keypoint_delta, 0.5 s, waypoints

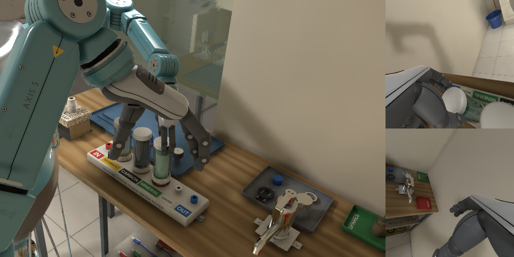R -20 305 404, 0 100 0, 100 0 3, 96, tips 15 -12 123, 21 106 124, 4 106 125. L -23 598 849, 0 100 2, -31 -2 95, 49, tips 14 -14 124, 24 -78 125, 6 -78 126. Base. Camera 771, 5 53 84, 99 -10 0

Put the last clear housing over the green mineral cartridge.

R500500500 L496499502559501474449500521t504464491i498521495m501519494
